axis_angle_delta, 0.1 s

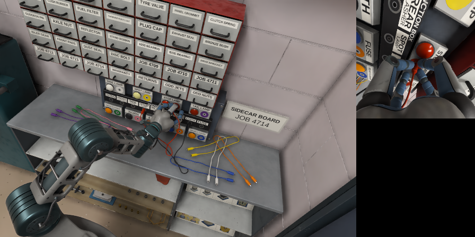R 725 -69 922, 98 -18 -6, 0 -34 94, 13, tips 0 -18 155, 20 0 157, 0 14 155, -37 0 165. Base. Camera -58 -232 1644, 70 12 -70, 30 -94 14

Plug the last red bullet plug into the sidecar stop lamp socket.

position: -0.2 0.0 -0.1; rotation: 0.06 0.97 0.23 0.2; gripper: 2.9; thumb: 0.0 -1.0 -0.1; index: 0.0 0.0 0.0; middle: 0.0 0.8 0.0; ring: 0.9 0.0 -0.3
